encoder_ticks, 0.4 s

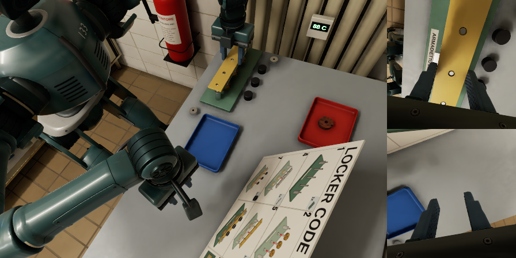R joints 104 37 -93 93 -79 95 -110, 487 -166 126, 0 1 -100, -25 -97 -1, 38. L joints 100 61 -92 108 97 -95 -44, 430 282 90, -1 0 -100, 100 -4 -1, 44. Torso joints 268. Base. Camera 650 -254 655, -33 39 -86, 89 44 -14
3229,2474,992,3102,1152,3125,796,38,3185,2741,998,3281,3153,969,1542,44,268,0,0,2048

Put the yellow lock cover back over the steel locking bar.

3229,2474,992,3102,1152,3125,796,38,3172,2743,994,3285,3142,982,1542,34,268,0,0,2048
